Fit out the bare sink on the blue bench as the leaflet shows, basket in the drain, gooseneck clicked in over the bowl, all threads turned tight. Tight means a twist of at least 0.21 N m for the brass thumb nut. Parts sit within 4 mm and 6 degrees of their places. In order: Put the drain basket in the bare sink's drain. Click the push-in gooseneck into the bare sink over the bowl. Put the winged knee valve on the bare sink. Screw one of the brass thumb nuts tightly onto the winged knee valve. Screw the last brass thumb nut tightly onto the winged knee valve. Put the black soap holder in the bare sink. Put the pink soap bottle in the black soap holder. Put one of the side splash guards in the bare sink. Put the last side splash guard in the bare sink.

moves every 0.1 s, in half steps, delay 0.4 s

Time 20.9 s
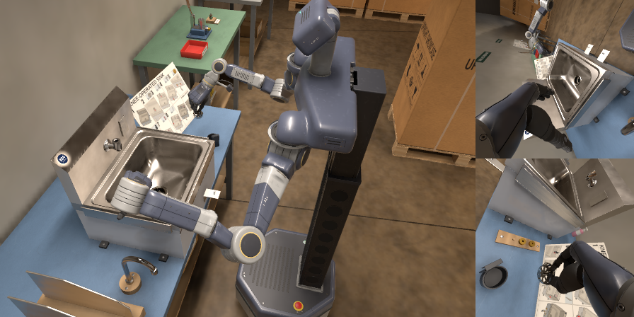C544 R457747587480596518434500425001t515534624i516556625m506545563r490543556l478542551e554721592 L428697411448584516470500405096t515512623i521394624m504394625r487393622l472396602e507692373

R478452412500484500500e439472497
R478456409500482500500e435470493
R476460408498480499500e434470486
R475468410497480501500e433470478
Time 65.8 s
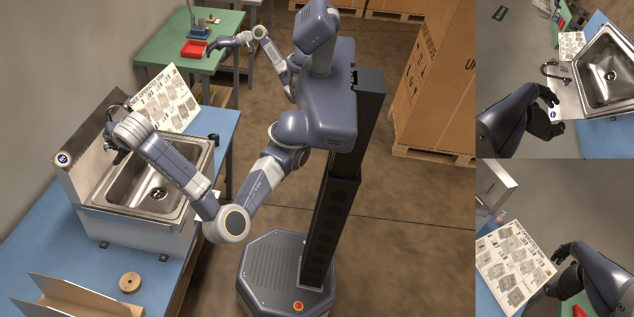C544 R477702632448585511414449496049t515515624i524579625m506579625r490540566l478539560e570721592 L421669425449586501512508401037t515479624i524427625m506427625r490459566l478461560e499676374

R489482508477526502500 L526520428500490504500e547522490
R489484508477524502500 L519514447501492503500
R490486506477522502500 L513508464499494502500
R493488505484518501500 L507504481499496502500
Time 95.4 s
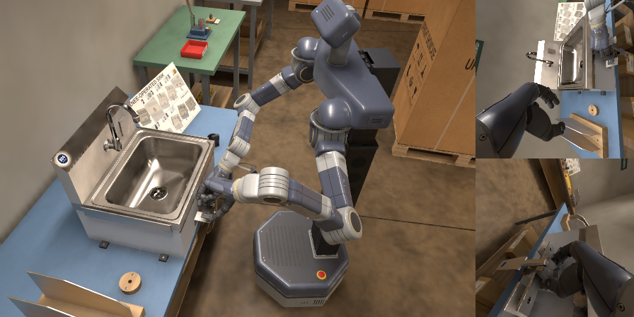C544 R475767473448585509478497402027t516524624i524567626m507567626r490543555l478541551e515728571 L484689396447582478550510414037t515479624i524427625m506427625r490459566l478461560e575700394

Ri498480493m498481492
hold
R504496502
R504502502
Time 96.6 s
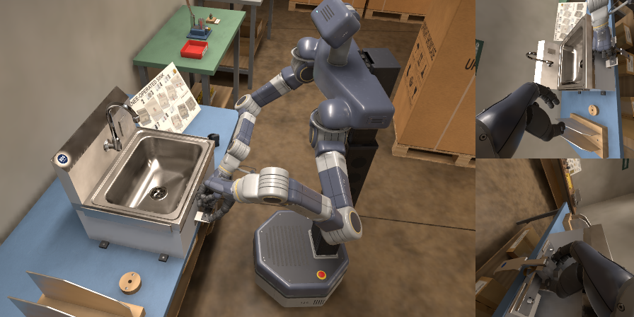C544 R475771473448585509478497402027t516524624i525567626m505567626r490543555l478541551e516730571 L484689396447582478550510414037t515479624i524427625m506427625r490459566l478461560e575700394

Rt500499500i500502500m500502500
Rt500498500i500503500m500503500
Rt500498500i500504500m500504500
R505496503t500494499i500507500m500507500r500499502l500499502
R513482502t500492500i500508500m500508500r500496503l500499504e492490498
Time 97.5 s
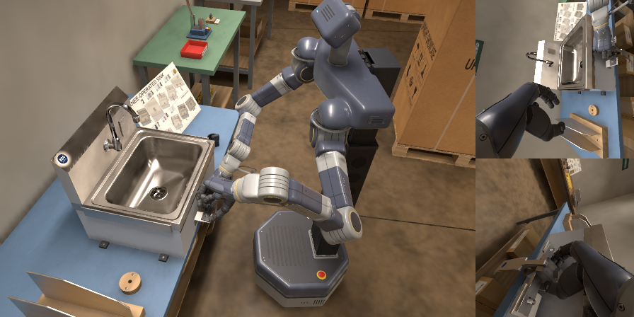C544 R476770472448585509478497402040t516518624i524573626m505573626r490543557l478541552e516730571 L484689397447582478550510414037t515479624i524427625m506427625r490459566l478461560e575700394

R526460497r500500505
R515478501t500501500r500500502
R505492503l500500501
hold
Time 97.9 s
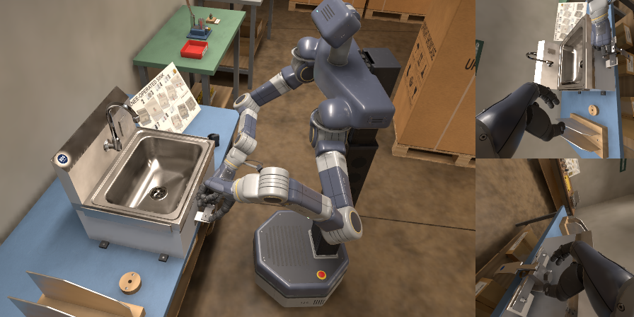C544 R482760471448585509479497402047t515515624i524578626m506578626r490540563l479539558e514727570 L484689397447582478550510414037t515479624i524427625m506427625r490459566l478461560e575700394

hold
hold
Rt500497501i500504501m500495498
Rt500488501i497513501m499480487
Rt500479500i495520500m499471471
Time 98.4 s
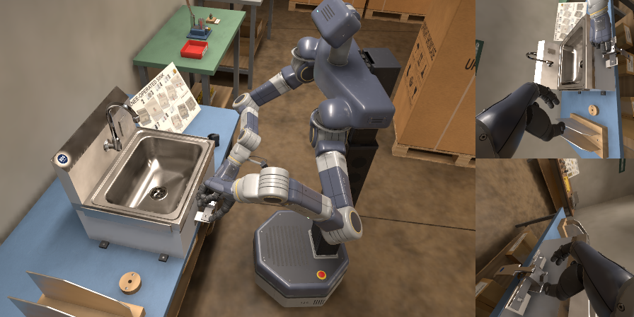C544 R484756471448585509478497402046t515516624i523578626m506578626r490540566l478539560e513726569 L484689397447582478550510414037t515479624i524427625m506427625r490459566l478461560e575700394

Rt500476498i493521498m500472457
Rt500482498i494516497m501486463
Rm501495481
Rm500498493
Rm500500497
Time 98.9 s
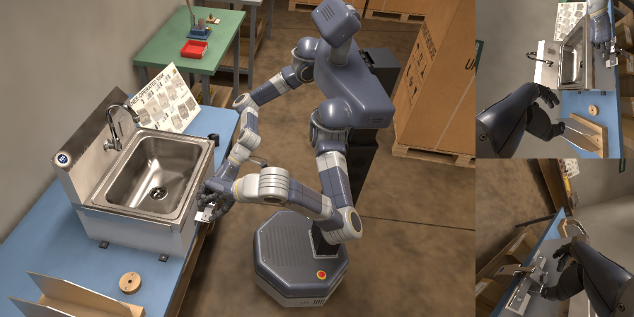C544 R484756471448585509478497402056t515502625i520594627m505553605r490540566l478539560e513726569 L484689397447582478550510414037t515479624i524427625m506427625r490459566l478461560e575700394

R501496503t500508501i500496501m500500497
R502480514500498500500t500516501i500488501
R501462530t500515501i500488501
R500444547500496500500t500512500i500491500e485482535
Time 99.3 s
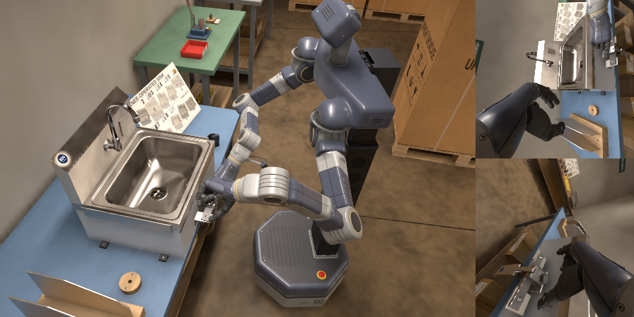C544 R484756471448585509478497402070t515488623i515605624m506543577r490540566l478539560e513726569 L484689397447582478550510414037t515479624i524427625m506427625r490459566l478461560e575700394

R500432560t500513500i500490500e484478546
R499432575502496501500t500514500i500488500e491480556
R496438585502494501500t500506500i500489500e498484568
R493446592502494501500t500504500i500490500e507488577
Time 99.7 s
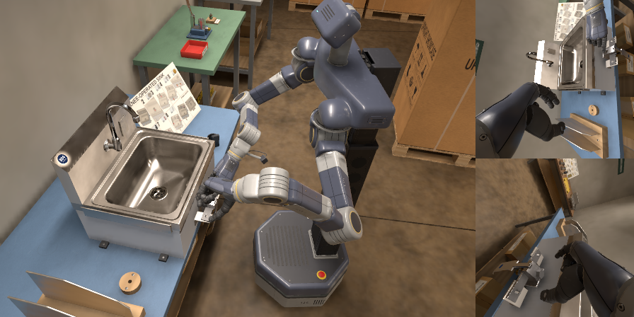C544 R484750475448585508480497402049t515503624i515592626m506543575r490540566l478539560e513726571 L484689396447582478550510414037t515479624i524427625m506427625r490459566l478461560e575700394

R492452598502496501500t500502500i500495500e516490581
R490462604502496501500t500502500i500496500e528494585
R489472606502494501500t500498500e540496586
R486478607t500503499i500494499m500500499r500500499l501500499
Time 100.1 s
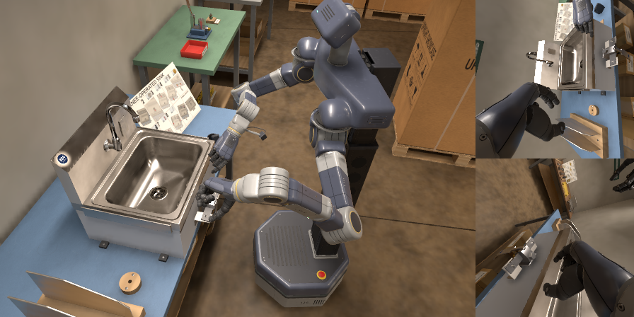C544 R483736492447584506484497401031t515515624i515580626m506543575r490540566l478539560e511722584 L484689397447582478550510414037t515479624i524427625m506427625r490459566l478461560e575700394

R483486608500496500500t500502500i500500499r499500500l501500500
R482496607502494501500i500501500r500500501
R479504608502494501500r500500501
R476516604500496500500m500500501
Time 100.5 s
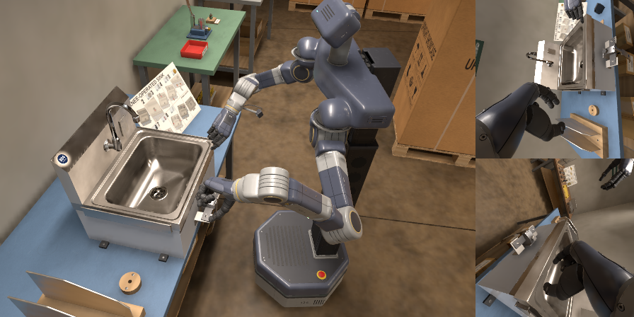C544 R481728514446584505488498401028t515516624i515575626m506543575r490540566l478539560e518721603 L484689397447582478550510414037t515479624i524427625m506427625r490459566l478461560e575700394

R475526601502496501500
R472538595502494501500e567512528
R469552587502494501500e557512516
R464566574502494501500
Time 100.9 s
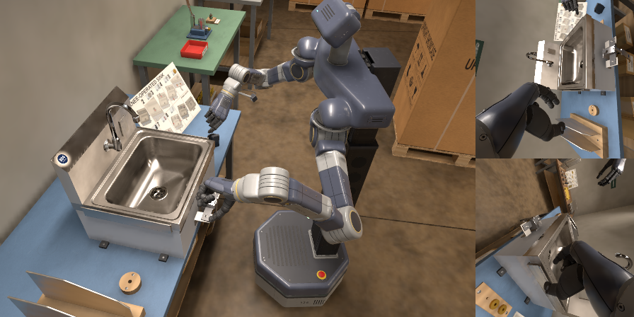C544 R476728538445583502492498400026t515518624i515576625m506543574r490540566l479539560e534723619 L484689397447582478550510414037t515479624i524427625m506427625r490459566l478461560e575700394

R463578558502494501500
R463588540502494501500
R464594523502494501500
R467596499501496503500e494522475
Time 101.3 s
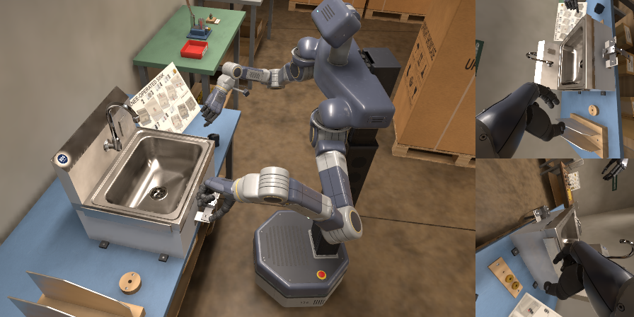C544 R470738558444583501496498400026t515518624i515576626m506543575r490540566l479539560e550727626 L484689397447582478550510414037t515479624i524427625m506427625r490459566l478461560e575700394

R468594482501496503500e486520473
R472588475e481518471
R477576473502498501500
R485558477501498503500
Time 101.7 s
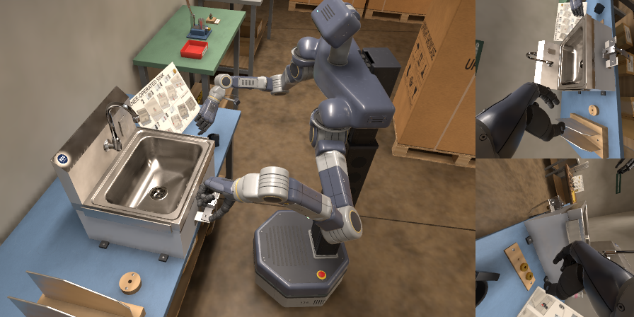C544 R461759565444583499501499400026t515518624i515576626m506543575r490540566l479539560e555732622 L484689397447582478550510414037t515479624i524427625m506427625r490459566l478461560e575700394

R490538484501498503500
R496518494
hold
hold
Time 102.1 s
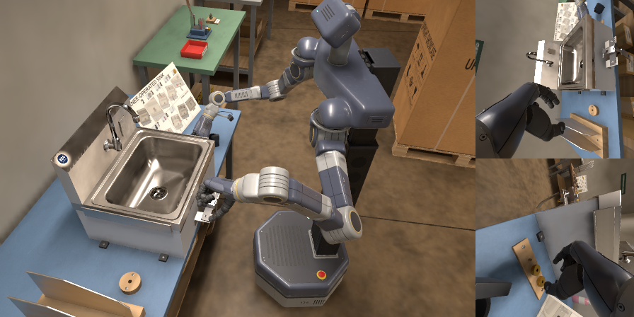C544 R455777560443582498503500400026t515518624i515576626m506543575r490540566l479539560e551736616 L484689397447582478550510414037t515479624i524427625m506427625r490459566l478461560e575700394

hold
R497512501
R494526499
R492530498
R493528501
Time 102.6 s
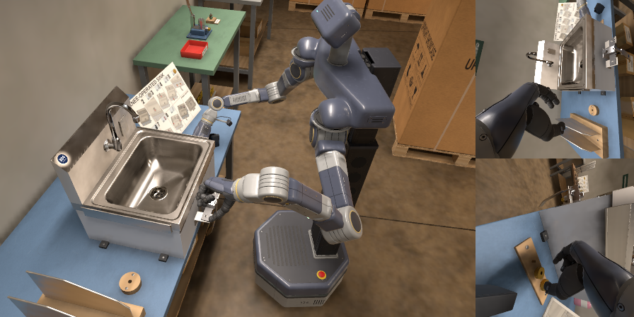C544 R454781558443582498504500400026t515518624i515576626m506543575r490540566l479539560e550738613 L484689397447582478550510414037t515479624i524427625m506427625r490459566l478461560e575700394

R495526502
R497522501
hold
R502502501
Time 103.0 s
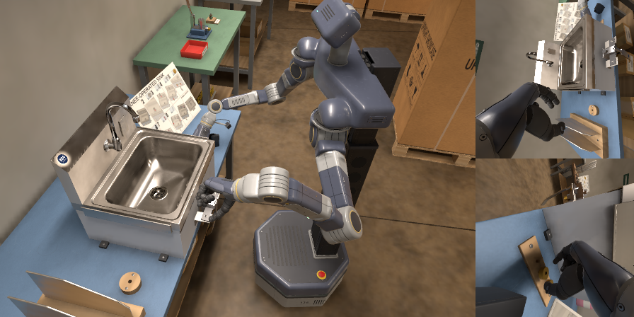C544 R452786558443582498504500400026t515518624i515576626m506543575r490540566l479539560e549738612 L484689397447582478550510414037t515479624i524427625m506427625r490459566l478461560e575700394

hold
Rt500505500i500495500
hold
Rt500505500i500495500
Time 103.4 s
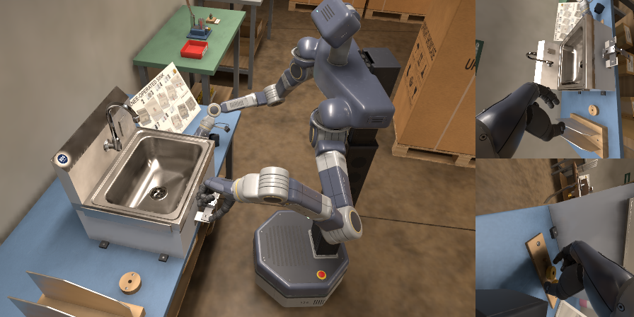C544 R451791558443582498504500400026t515518624i515576626m506543575r490540566l479539560e548739610 L484689397447582478550510414037t515479624i524427625m506427625r490459566l478461560e575700394

Rt500504500i500494500
Rt500504500
Rt500504500i500494500
Rt500505500i500494500
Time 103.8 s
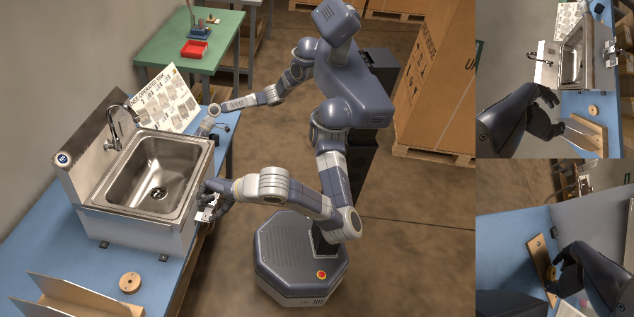C544 R451791558443582498504500400020t515522624i515572626m506543575r490540566l479539560e548739610 L484689397447582478550510414037t515479624i524427625m506427625r490459566l478461560e575700394

Rt499500500i500494500
Rt500504499i500495499m500500499r500500499
Rt501511497i501490496m500500497r500500497l500500498
Rt502519494i502485494l500500497
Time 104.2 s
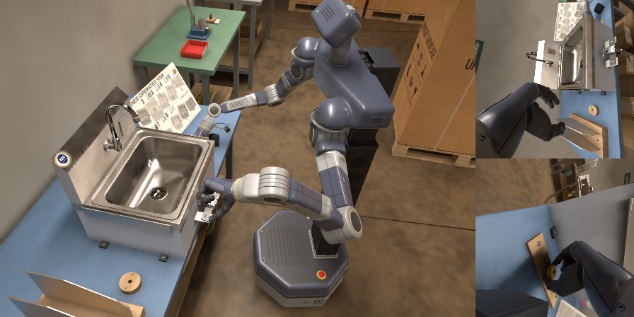C544 R451791558443582498504500400014t515526625i515566626m506543575r490540566l479539560e548739610 L484689397447582478550510414037t515479624i524427625m506427625r490459566l478461560e575700394

Rt502519495i503485495m500500497r500500497l501500497
Ri503484495m500500497r500500497l501501497
Rm500500497r500500497
Rt501517495m500500497r500500497l500500498
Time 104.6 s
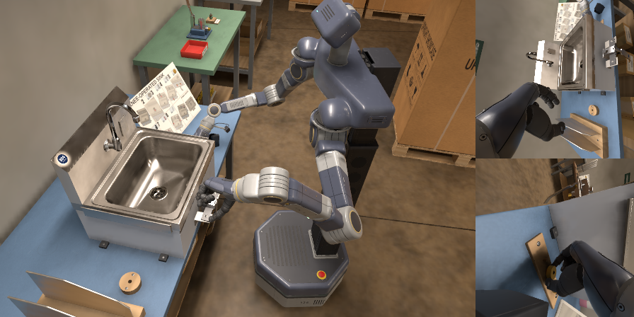C544 R451791558443582498504500400012t515526624i515564625m506543573r490540565l479539559e548739610 L484689397447582478550510414037t515479624i524427625m506427625r490459566l478461560e575700394

Rm500500497r500500497l500500498
hold
Rm500500497r500501497l500501498
R502496501
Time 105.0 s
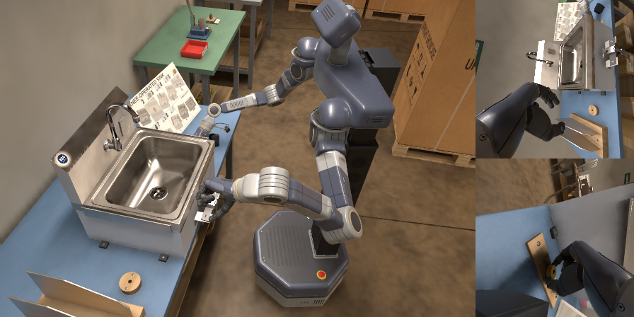C544 R451791558443582498504500400011t515528624i516564625m506543569r490540561l479540555e548739610 L484689397447582478550510414037t515479624i524427625m506427625r490459566l478461560e575700394

R502478501t502517495m500500497l500501498
R502460501e494486517
R504448502m500501498r500501499l500501499
R507438503500498500500
R514422503
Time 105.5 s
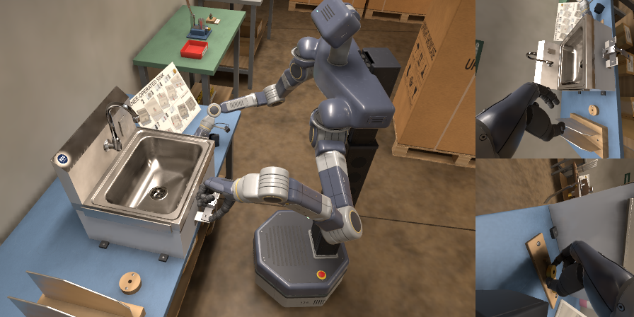C544 R451791558443582498504500400011t515528624i516564625m506544566r490541558l479540553e548739610 L484689397447582478550510414037t515479624i524427625m506427625r490459566l478461560e575700394

R519406502500498500500r499501499
R521400497500496500500e490470531
R525400490e485466531
R528402480500496500500e481468524
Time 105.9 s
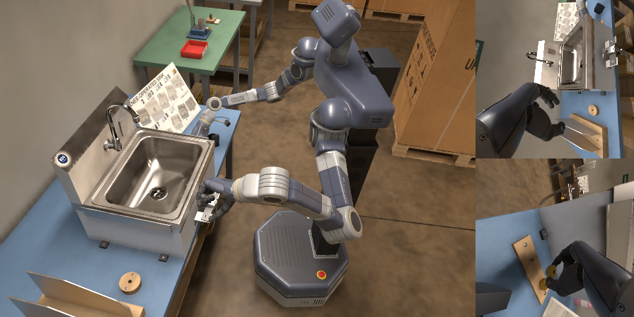C544 R452780558443582498505500400011t515528624i516564625m506544563r490542557l478541551e548736614 L484689397447582478550510414037t515479624i524427625m506427625r490459566l478461560e575700394

R532404471e476468517
R535410459498496499500e470468512
R538418449498496499500e462468506
R539428439500496500500
